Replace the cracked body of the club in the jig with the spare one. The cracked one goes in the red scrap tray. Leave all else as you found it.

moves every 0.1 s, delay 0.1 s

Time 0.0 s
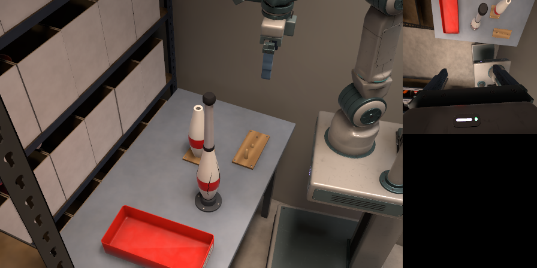C545 R540656461500600500524500597110e614628498

hold
B495500502
B483500508
B467500516
B453499523
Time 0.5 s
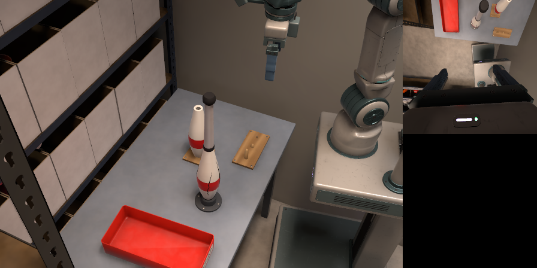C545 R544656459500600500523500597110e616628497

B446499527
B445499526
B451499523
B462499518
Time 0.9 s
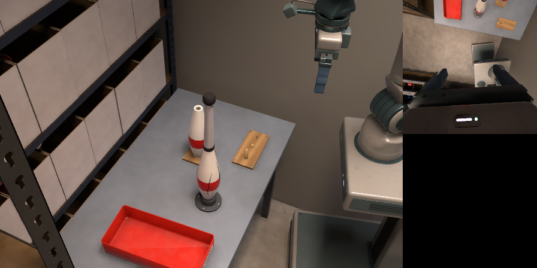C545 R570656447500600500516500599110e637628491

B477500510
hold
hold
hold
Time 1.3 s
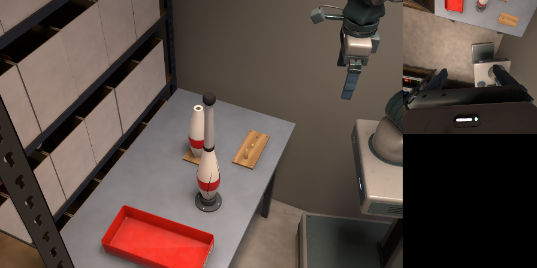C545 R580656443499600500513500599110e649628488

hold
hold
hold
hold
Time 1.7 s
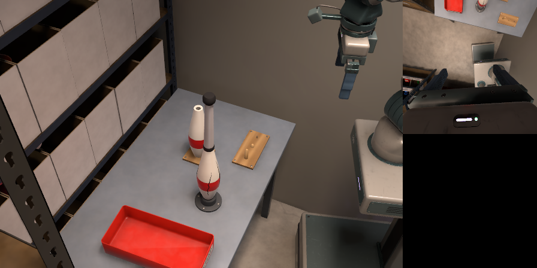C545 R579656444500600500513500599110e648628489

hold
R490506507500512500496
R478513514500526500491
R467519519500538500500
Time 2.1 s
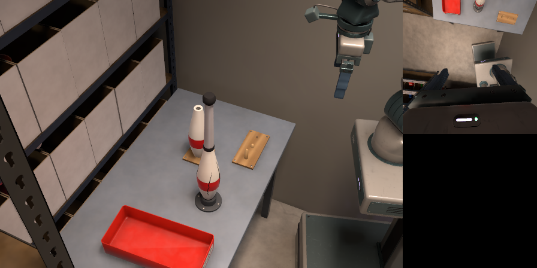C545 R576657445500600500525500597101e648628489

R461521522500544500494
R459523524500547500500
R458524525500549500494
R459524525500549500500
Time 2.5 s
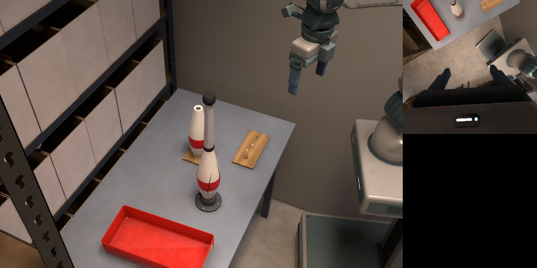C545 R560667454500600500578500562089e640629488

R459524525501549501494
R459524525501549501500
R459524525500549501494
R458524525500549501500
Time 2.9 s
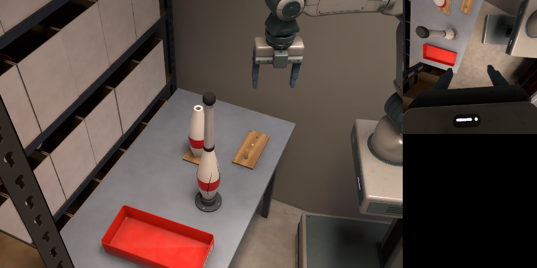C545 R542677465500600500600500495077e628632487

R458524525500549500494
R458524524500549500500
R459524524501549500495
R460524524501548501500
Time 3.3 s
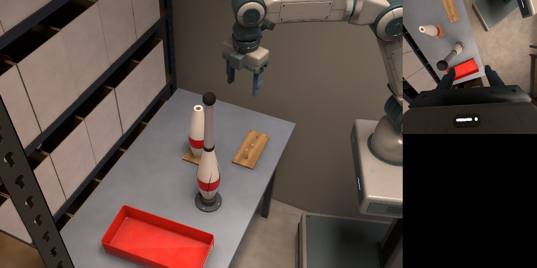C545 R524687475501600500571499430066e613638486

R461523524500546501496
R467519520500539501500
R475515516500530500500e475520493
R486508508500518500500e485514489
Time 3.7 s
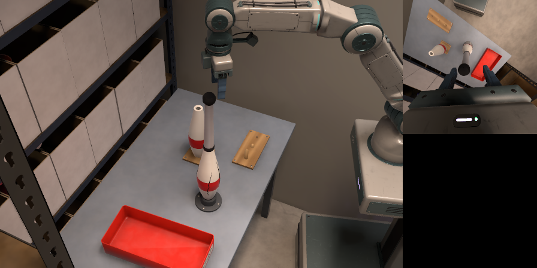C545 R509696484500600500517500401062e597648485

R494503502501508501500e493507490
R498500501e499502495
Re500501498
R500500501500500500500
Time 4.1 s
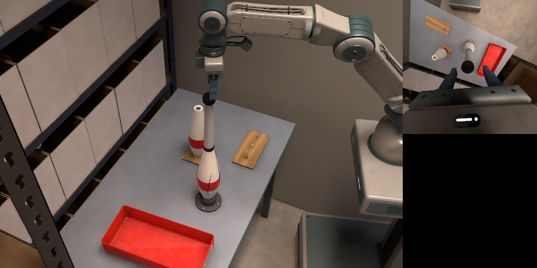C545 R506697486500600500505500400062e593652481

hold
hold
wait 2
R498509501
R496518503
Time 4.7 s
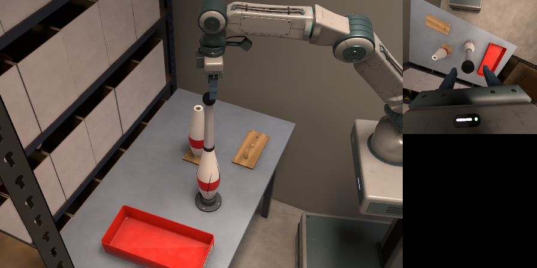C545 R506697486500600500505500400062e593652481

R495524503
R496523503
R498518502
R498512502
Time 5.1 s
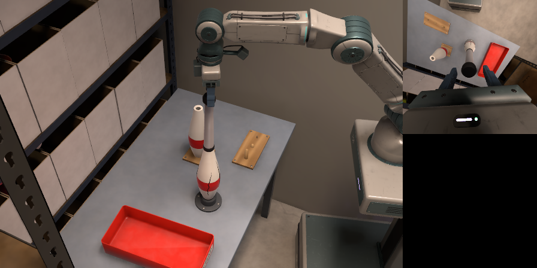C545 R505706487500600500505500400062e592653481

R499506501
hold
hold
R500500500500500500460
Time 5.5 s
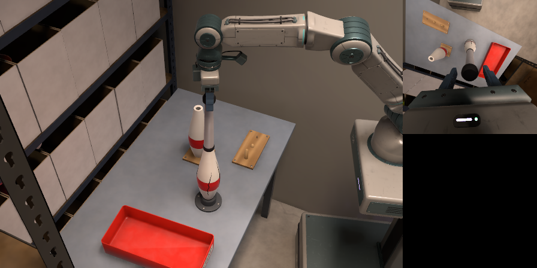C545 R504710487500600500505500400062e592653481

R500500501500500500460
R500500501500500500460
R500500500500500500490
R500500500500500500490
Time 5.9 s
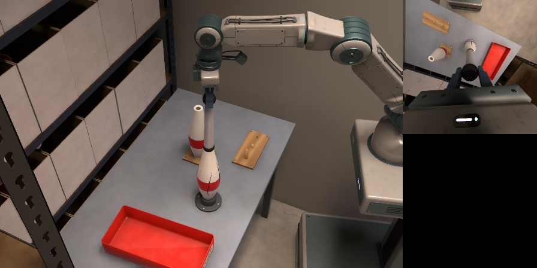C545 R504710487500600500505500400038e592653481

R500500500500500500490
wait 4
R500502500
R500504500500496500500
R500505500500477500500
R499505500500456500500
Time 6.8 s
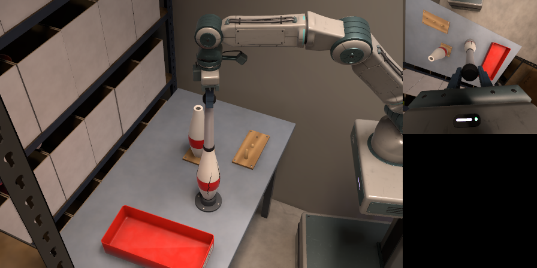C545 R504710487500600500507500400038e592653481

R499505500500445500500
R499505500500443500500
R500505500499443499500
R499505501499443499500
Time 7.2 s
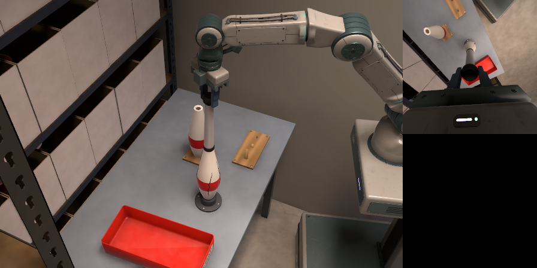C545 R504710487499600500570501429038e592652484

R500505500500443499500
R500505500500443499500
R500505500500443499500
R500505500500443499500
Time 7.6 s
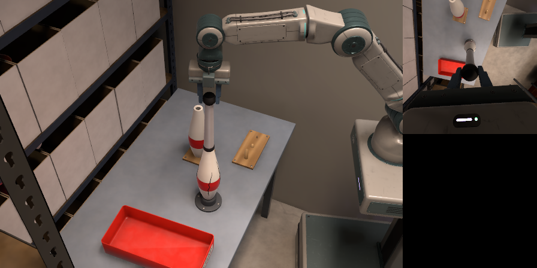C545 R504709487499600500600501503038e592652488

R500505500500443499500
R500505500500442499500
R500505501500442499500
R500505501500443499500
